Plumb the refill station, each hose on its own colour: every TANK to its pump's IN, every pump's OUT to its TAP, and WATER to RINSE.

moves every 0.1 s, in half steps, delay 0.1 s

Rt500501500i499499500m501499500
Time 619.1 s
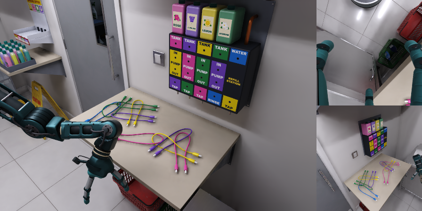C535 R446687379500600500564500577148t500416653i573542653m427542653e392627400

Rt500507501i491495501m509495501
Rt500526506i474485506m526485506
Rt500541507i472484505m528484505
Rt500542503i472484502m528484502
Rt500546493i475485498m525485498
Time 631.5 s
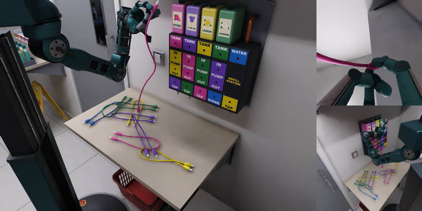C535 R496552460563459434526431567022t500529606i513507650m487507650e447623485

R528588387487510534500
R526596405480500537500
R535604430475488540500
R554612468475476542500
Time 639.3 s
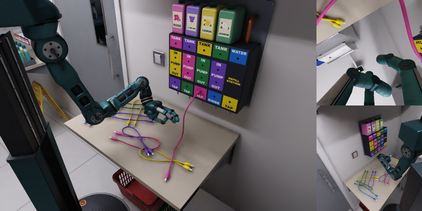C535 R513669443573531440550415517037t500530606i522513652m478513652e425651448

R502554433544564493500
R502550433542566493500
R498546434542566493500
R493542437542566493500
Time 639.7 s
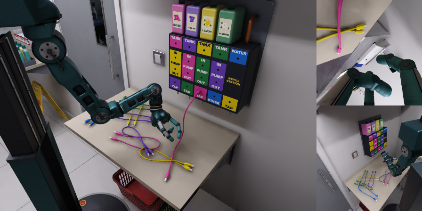C535 R513678431547546425544414474037t500529606i522513652m478513652e432649447

R488540438540566492500
R488538442540566492500
R487538444540566492500
R491536447539566492500
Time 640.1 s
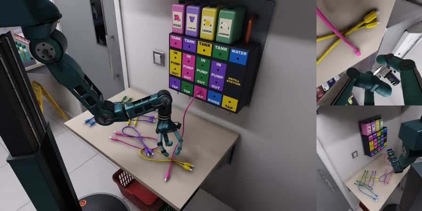C535 R509688417511569429513428432037t500530606i522513652m478513652e441646439

R490534451536562493500
R494528460532554494500
R497522467525544497500
R499514477517530497500
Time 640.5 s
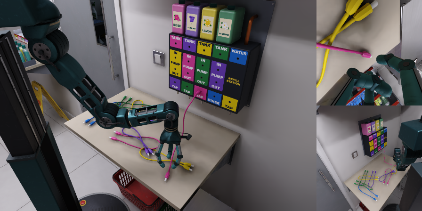C535 R507695409488584447480445419037t500530606i522513652m478513652e445644431

R499510485511518498500
hold
R500500498502502500500
hold
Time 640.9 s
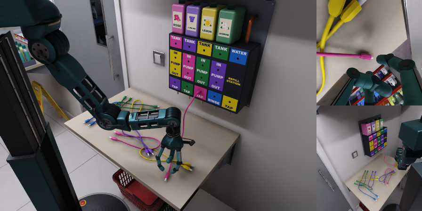C535 R507696407484586452473450418037t500529606i522513652m478513652e446643429

hold
R500510502500502500500
R499520504500506498500
R499528506
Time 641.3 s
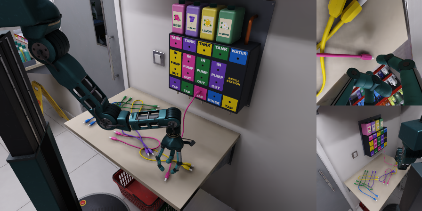C535 R507698407484587453471450418037t500530606i522513652m478513652e446643429

R501528504500504500500
R501528504
R504524503
R502520502
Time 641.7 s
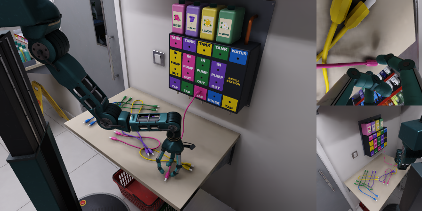C535 R507704408482586453470450419037t500529606i522513652m478513652e447643429

R502512502
hold
hold
hold
hold
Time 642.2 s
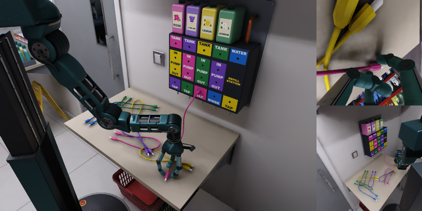C535 R508706409483587453470450419037t500530606i522513652m478513652e447643430

Ri491495500m508495500
Ri479488491m520489492
Ri478487488m522487489
Ri478487484m522487485
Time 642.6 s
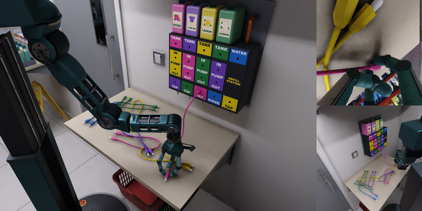C535 R508706409483587453470450419024t500530606i513508651m486508651e447643430

Ri478487484m522487484
Ri478487484
hold
hold
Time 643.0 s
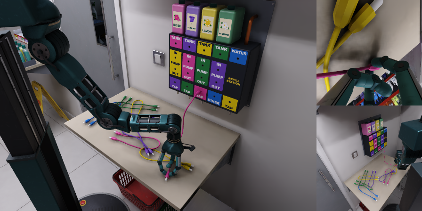C535 R507706409483587453470450419023t500529606i512507649m486508650e447643430

hold
R498486502496496499500
R495472505490490500500
R483464511477476501500
R474464517463462500500
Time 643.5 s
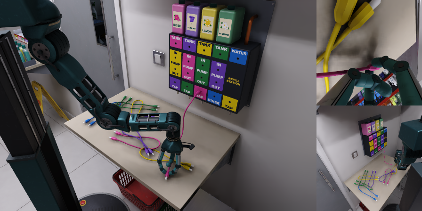C535 R507702409485584448474446420023t500530606i512507649m486508650e444644432

R469464520451452500500
R473462521445448501500
R477456520443446500500
R483450521445446501500
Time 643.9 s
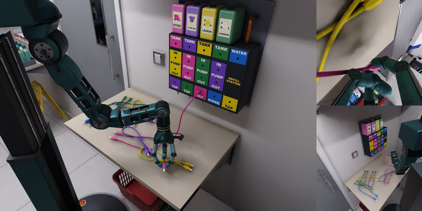C535 R502693412508561421499421438023t500529606i512507649m486508650e430650439

R489442522445444499500
R497434526443446498500
R501428533443446500500
R506422540443448500500
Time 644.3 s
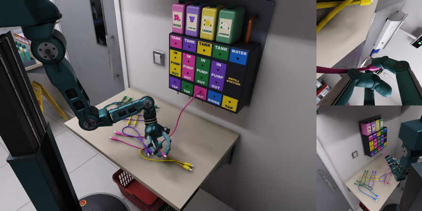C535 R501680417542527414515404477023t500530606i512507649m486508650e417654440

R509420547440448502500
R511418555438450503500
R515418564438452503500
R518418571438454505500
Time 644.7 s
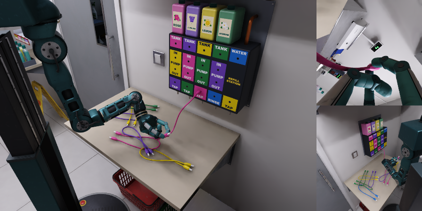C535 R504662428571495430517404524023t500529606i512507649m486508650e409655438

R520420578435458507500
R521424584431462508500
R524432591429466509500
R525438595428470511500
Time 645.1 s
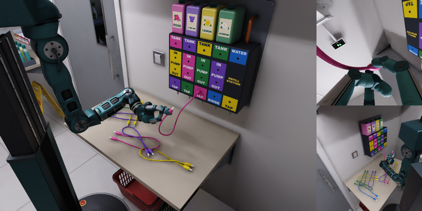C535 R508645445589474462508427568023t500530606i512507649m486508650e408655439

R526444598426476513500
R529450596426482513500
R533454595425488515500
R536460591430494514500
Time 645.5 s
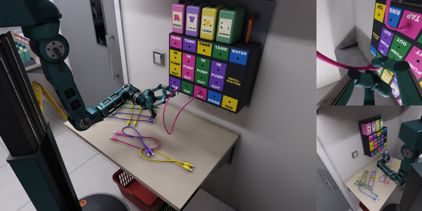C535 R514634466595471491500471596023t500530606i512507649m486508650e413654444

R538468582438498512500
R539478569453500509500
R530486549472502506500
R520492529487500503500
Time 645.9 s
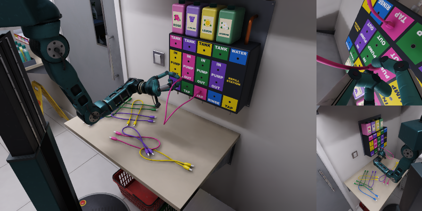C535 R522628483597477503500511599023t500529606i512507649m486508650e420651453

R510498512496500501500
hold
hold
hold
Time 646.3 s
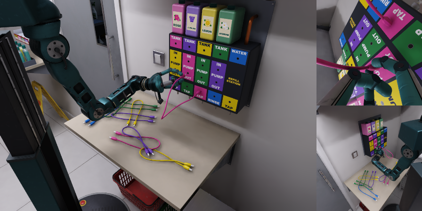C535 R524628485598478503500514599023t500530606i512507649m486508650e422651454

R507498508
R513498515500502502500
R515498517
R513500515
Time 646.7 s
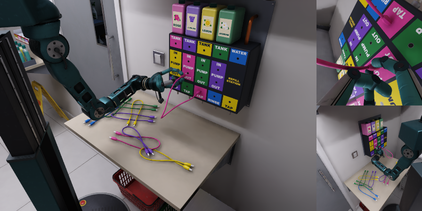C535 R525628487598479502501515599023t500529606i512507649m486508650e424649456

R510500512
R508500510
R507500508
R506502509
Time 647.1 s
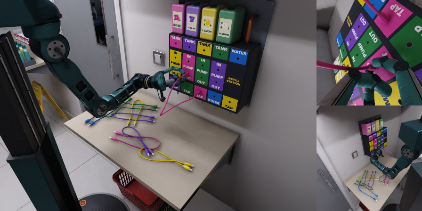C535 R527627489598479502501514599023t500530606i512507649m486508650e426649458

R506502509
hold
hold
hold
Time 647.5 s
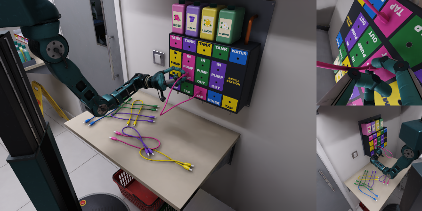C535 R527628489598479502501514599023t500530606i512507649m487508650e426648459

hold
R513502515497496504500
R520504523495496503500
R523504527495496503500
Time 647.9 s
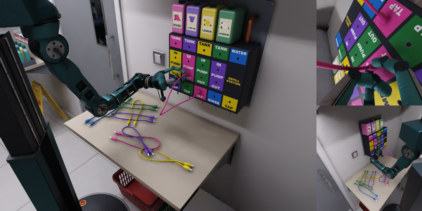C535 R528627490598480503500515599023t500529606i512507649m487508650e426648459

R520506529495496503500
R522506531
R524506534495496503500
R524506534495496505500
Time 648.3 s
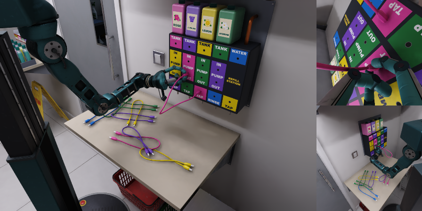C535 R529627490598481503500517599022t500530606i512507648m487508649e428647460

R522504531492496507500
R517502526492496507500
R515502524
R509504516502498498500
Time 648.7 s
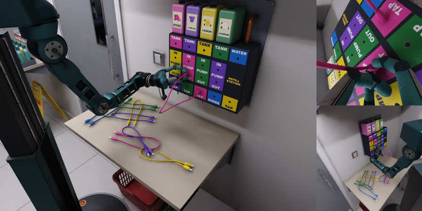C535 R529627491599484504499520598022t500529606i512507648m487508648e428647460

R503506507510502492500
R498504502510502492500
R495502497505502497500
R495500497
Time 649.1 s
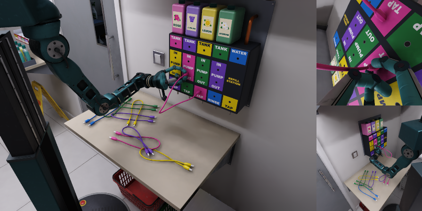C535 R529628491598479503501515599023t500530606i512507649m486508649e427648460

hold
R496500497
hold
Ri495497495m505497495
Ri511506497m489506497
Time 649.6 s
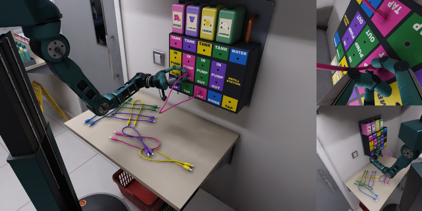C535 R529628491598479502501515599023t500529606i512507649m486508649e427648460

Rm489506497
Ri511506497m489506497
Ri508505503m494504503
R500500502i502501505m500500505
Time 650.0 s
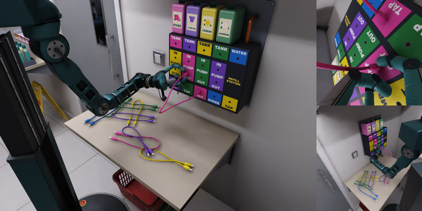C535 R528628490598479502501515599041t500530606i524514646m474515646e427648459

Ri498499505m504498505
Ri497498503m504498503
Ri498499502
hold
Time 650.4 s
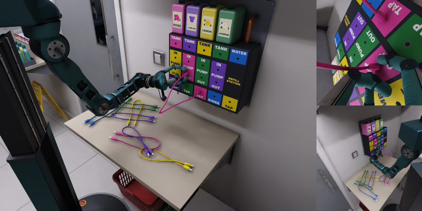C535 R528628490598480502501515599038t500530606i523513651m477513652e427648459

hold
R485502503
R465506509
R430508514498498502500
R399508515494496507500
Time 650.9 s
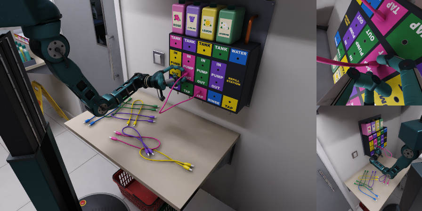C535 R525628491598480502501515599038t500530606i522513652m477513652e425649459

R380520518488490520500
R375536519478482534500
R384556518468474544500
R393572521459466551500
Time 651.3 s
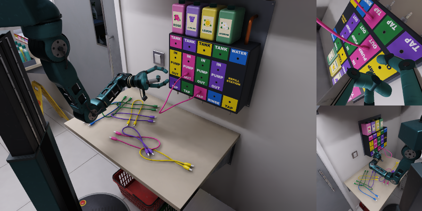C535 R499634496599498513488525596038t500529606i522513652m477513652e409654446

R404578521452460551500
R408578521451458549500
R408574518449456547500
R407572515450456545500
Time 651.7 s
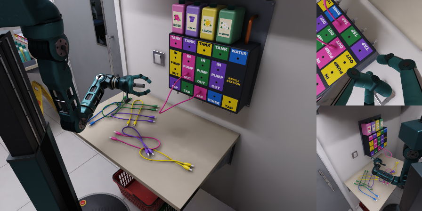C535 R479651500586539532452544576038t500530606i522513652m477513652e403655433

R405568513450454545500
R405566513450454545500
R405564517451454547500
R402562520453454549500
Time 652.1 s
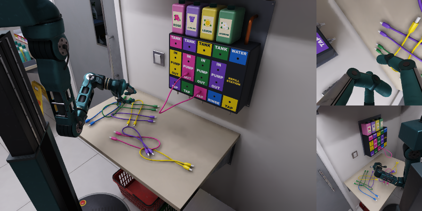C535 R461664503561570536422545544038t500529606i522513652m477513652e402655429

R401556522455454550500
R401554522455454548500
R403550523455452548500
R404548519457450548500
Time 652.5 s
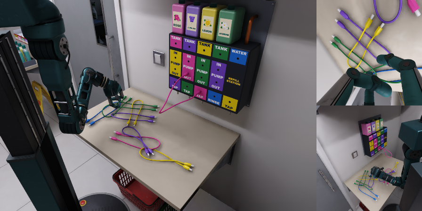C535 R437679507518596519402519498038t500530606i522513652m477513652e404655438

R409546514460448547500
R412546508460448547500
R416542503461446547500
R416540501464444546500
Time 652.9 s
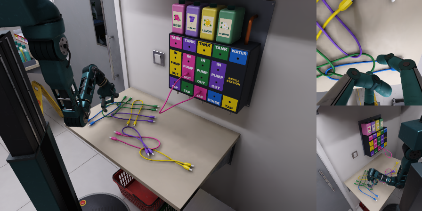C535 R417688509484598489409481462038t500530606i522513652m477513652e405654449

R418538499466446546500
R421534498468448544500
R431526496475456540500
R444520496481466533500
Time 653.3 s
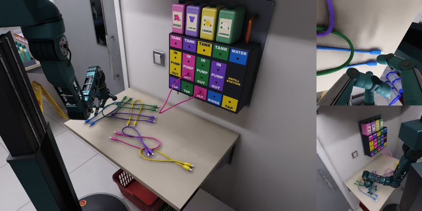C535 R400695507466583457440445442038t500529606i522513652m477513652e405652458

R462514498485478523500
R476508499491486514500
R488502499
hold
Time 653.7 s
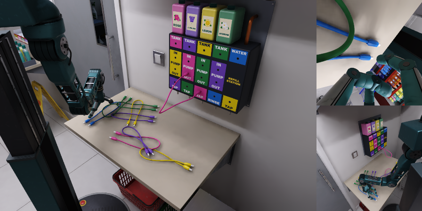C535 R392697506462573443459432440038t500530606i522513652m477513652e404650463

R500500500
hold
R500502500
R502510502
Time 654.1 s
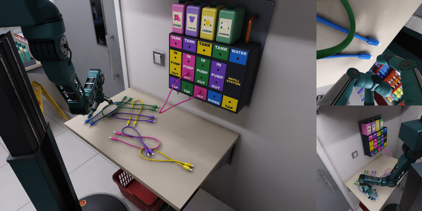C535 R392697506462573444458432440038t500529606i522513652m477513652e404650463

R502522502500500502500
R502528502
R500528502
R500526500
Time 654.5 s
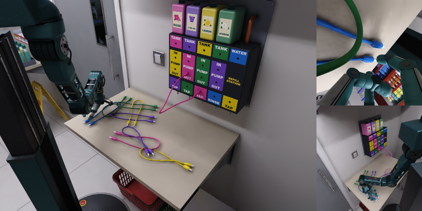C535 R392702507461573444459431440038t500530606i522513652m477513652e405650463

R498524500
R498520498
R498512500
R500506500
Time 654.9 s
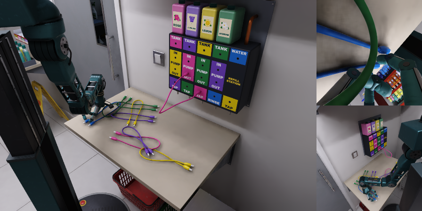C535 R392706507461573444459431440038t500529606i522513652m477513652e405650463

hold
hold
hold
Ri491495500m509495500
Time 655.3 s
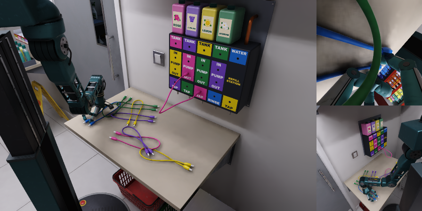C535 R392707507461573444459432440038t500530606i522513652m477513652e405650463

Ri480489493m519489493
Ri478487488m522487489
Ri477487485m522487485
Ri478487484m522487484
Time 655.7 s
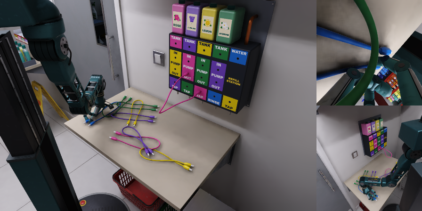C535 R392706507461573444459431440024t500530606i514508651m487507650e405650463

hold
hold
hold
hold
R497486504502502498500
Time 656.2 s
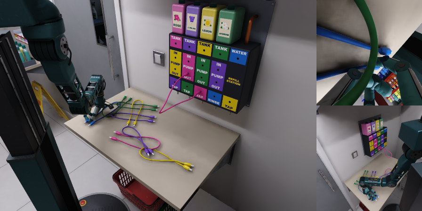C535 R392706507461573444459431440023t500529606i514508650m488507649e405650463

R492470511505506495500
R470448526519516490500
R446436544532528484500
R422434561548540486500
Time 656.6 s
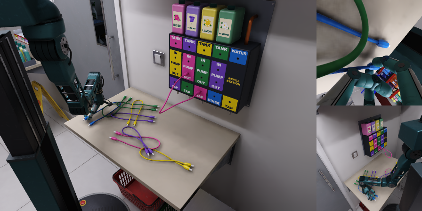C535 R388699511461579454451439437022t500530606i513508650m488507649e402651460

R411438571555548491500
R411440575559548502500
R412436580559548510500
R415438582553546519500
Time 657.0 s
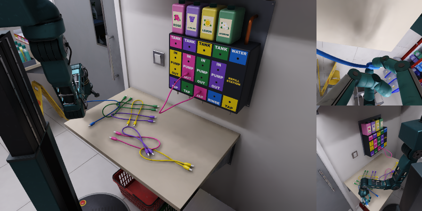C535 R370687527457590501428466439022t500530606i513508650m488507649e398652455

R422442590548548526500
R442456602538554533500
R468472614529562535500
R504488615520570531500
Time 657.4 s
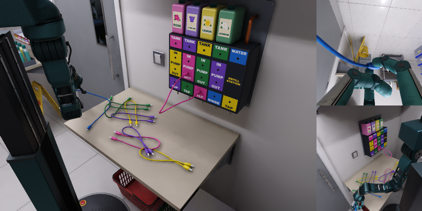C535 R356676547450574544415468458022t500530606i513508650m488507649e393651459

R538498610515574526500
R569500600514576521500
R587498590515578517500
R600492576518578514500
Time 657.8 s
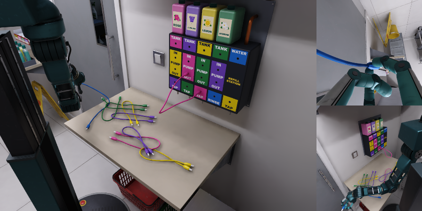C535 R365674570469560574411455500022t500529606i513508650m488507649e390647469

R609486564520578510500
R618480549525576507500
R623472538530576504500
R624464524533574501500
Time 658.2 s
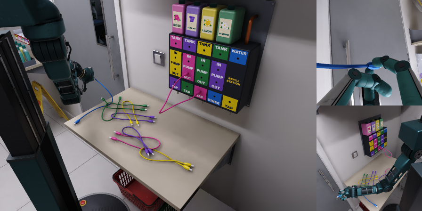C535 R386672582505549587422447534022t500530606i513508650m488507649e390643476

R622454511535570497500
R621444499539568492500
R617436490541566488500
R607428478544562485500
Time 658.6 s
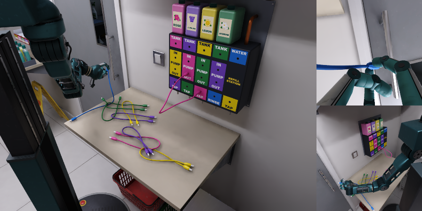C535 R416660585554523581446435554022t500530606i513508650m488507649e391638485

R600418470545558479500
R588410459546552475500
R577402453547548471500
R562396448548544467500
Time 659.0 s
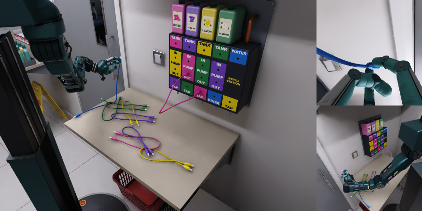C535 R436642578582490556457425550022t500530606i513508650m488507649e394634490

R549390443545540462500
R533388440541534460500
R519386437536532456500
R501384435526530456500
